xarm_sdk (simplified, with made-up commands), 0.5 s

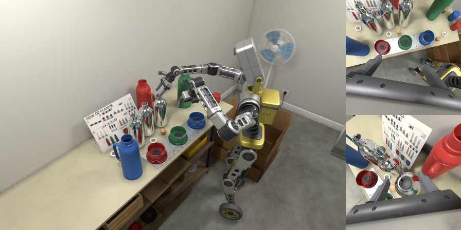R 703 -41 1112, 52 37 -77, 58 -82 0, 75. L 405 245 1280, 27 -32 -91, -77 -64 0, 110. Base. Camera 169 1317 2106, 23 -73 -64, -96 -30 0
right.set_servo_cartesian([703.4, -41.0, 1112.2, 180.0, -40.0, 35.3])
right.set_gripper_position(578)
left.set_servo_cartesian([405.4, 245.0, 1279.6, 179.9, -24.9, -50.0])
left.set_gripper_position(850)
base.move(0.0, 0.0, 0.0)

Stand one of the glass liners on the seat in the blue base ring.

right.set_servo_cartesian([703.1, -42.7, 1066.7, 179.7, -39.9, 35.8])
left.set_servo_cartesian([405.6, 244.9, 1279.5, 179.9, -24.9, -50.0])
